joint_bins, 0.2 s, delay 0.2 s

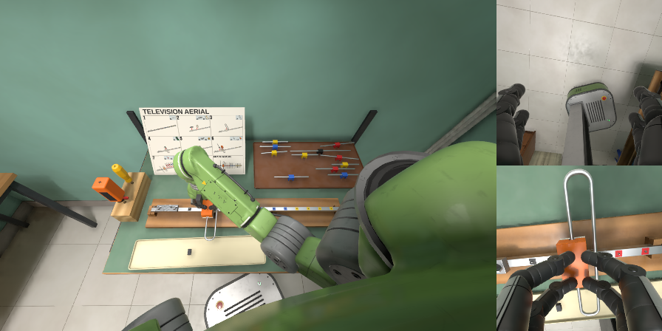R joints -27 -25 77 56 127 139 -87, 427 -22 100, 1 0 -100, -48 -88 0, 6, tips 18 -12 146, 18 10 145, -18 11 145, -18 -10 145. L joints 100 -30 75 73 73 -163 137, 20 542 134, 0 0 -100, 96 -28 0, 126, tips 18 74 147, 18 -74 147, -18 -74 147, -18 74 147. Torso joints 788. Base. Head -25 55. Camera 97 -28 764, 52 -24 -82, -42 -91 0

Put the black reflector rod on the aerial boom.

148 123 122 142 125 133 161 19 128 123 130 128 135 131 128 134 131 128 121 131 128 128 128 128 128 128 128 255 128 128 128 128 128 128 128 128 128 128 128 128 128 128 128 128 128 128
